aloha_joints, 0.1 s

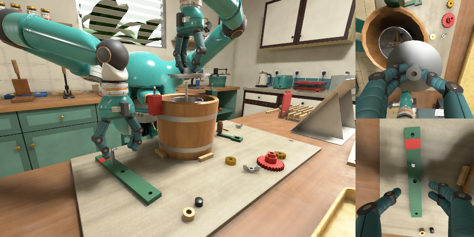R joints 129 58 -101 96 -72 75 122, 530 -136 94, -1 -2 -100, -47 88 -1, 56, tips 0 -37 146, 12 36 147, -12 36 147. L joints 143 53 -83 84 -61 100 80, 499 73 306, 0 -1 -100, 96 28 0, 22, tips 0 20 145, 12 -19 147, -12 -18 146. Torso joints 386. Base. Camera 967 -123 296, -91 31 -28, 33 95 0
[2.490, 0.927, -1.444, 1.467, -1.068, 1.752, 1.400, 0.17, 0.000, 0.020, 0.145, 0.012, -0.019, 0.147, -0.012, -0.018, 0.146, 2.255, 1.020, -1.758, 1.673, -1.249, 1.315, 2.123, 0.44, 0.000, -0.037, 0.146, 0.012, 0.036, 0.147, -0.012, 0.036, 0.147, 0.386, 0.000, 0.000, 0.000]

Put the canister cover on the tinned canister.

[2.493, 0.954, -1.437, 1.519, -1.058, 1.747, 1.426, 0.06, 0.000, 0.006, 0.139, 0.012, -0.008, 0.143, -0.012, -0.008, 0.143, 2.256, 1.020, -1.758, 1.675, -1.250, 1.315, 2.125, 0.44, 0.000, -0.037, 0.146, 0.012, 0.036, 0.147, -0.012, 0.036, 0.147, 0.386, 0.000, 0.000, 0.000]
